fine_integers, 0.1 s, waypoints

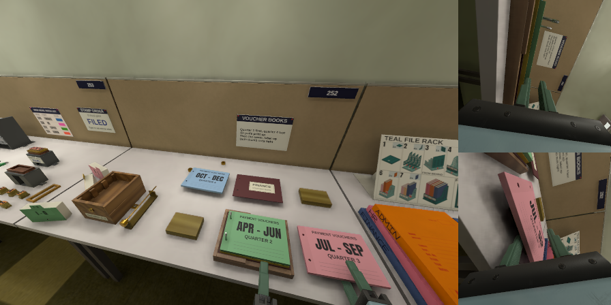R 458 -267 824, 98 3 -20, 20 0 98, 50. L 411 -34 842, 100 0 -1, 1 0 100, 17. Base. Head 12 31. Camera 202 19 1335, 84 18 -52, 21 -98 0
45839,-26723,82412,13444,13731,11314,4992,41062,-3363,84209,12180,12155,12045,1696,0,0,0,2101,5416

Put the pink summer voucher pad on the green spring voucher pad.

45828,-26721,82419,13423,13689,11276,992,41070,-2441,84520,12163,12078,12058,3996,0,0,0,2120,5393
